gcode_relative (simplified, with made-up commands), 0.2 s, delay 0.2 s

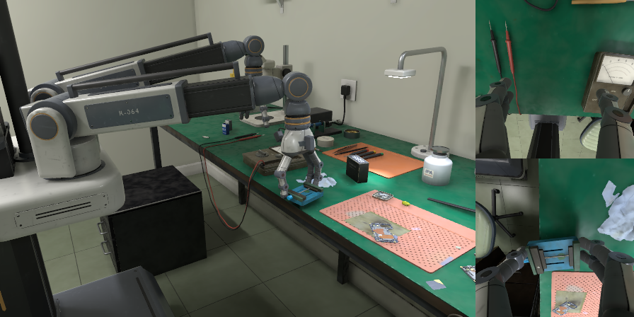R 529 -457 36, 0 -7 -100, 99 12 -1, 76, tips 0 -49 145, 12 43 146, -12 44 147. L 649 -53 110, 0 0 -100, 0 -100 0, 126, tips 0 75 145, 12 -74 147, -12 -74 147. Camera 17 -1100 409, 44 83 -34, 88 -48 -4

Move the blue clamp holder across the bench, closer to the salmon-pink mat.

T1 G91 G1 X-0.2 Y0.3 Z-3.2 A0.0 B0.0 C0.0 S61.0
T2 G91 G1 X0.0 Y0.1 Z0.0
